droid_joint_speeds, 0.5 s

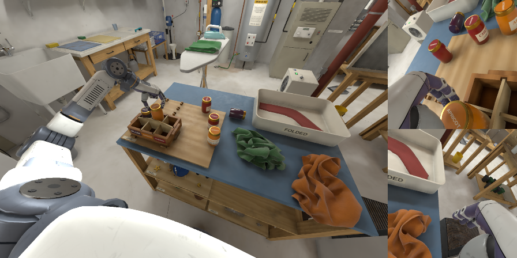R joints 100 83 -79 126 -112 93 -113, 460 -396 243, 0 0 -100, 88 -47 0, 96, tips 15 -12 123, 21 106 124, 4 106 125, -13 107 122, -28 104 102. L joints 36 63 -15 97 88 -82 -27, 531 387 149, 0 -1 -100, -71 70 0, 45, tips 15 -16 124, 24 -75 125, 7 -76 126, -10 -42 56, -22 -42 51. Torso joints 632. Camera 124 29 542, 63 24 -74, 36 -93 0

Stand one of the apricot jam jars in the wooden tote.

[0.00, 0.00, 0.00, 0.00, 0.00, 0.00, 0.00, 0.00, 0.000, 0.000, 0.000, 0.000, 0.000, 0.000, 0.000, 0.000, 0.000, 0.000, 0.000, 0.000, 0.000, 0.000, 0.000, -0.17, -0.01, 0.01, -0.01, -0.04, 0.15, -0.07, 0.69, 0.000, 0.000, 0.000, 0.000, 0.000, 0.000, 0.000, 0.000, 0.000, 0.000, 0.000, 0.000, 0.000, 0.000, 0.000, 0.000]
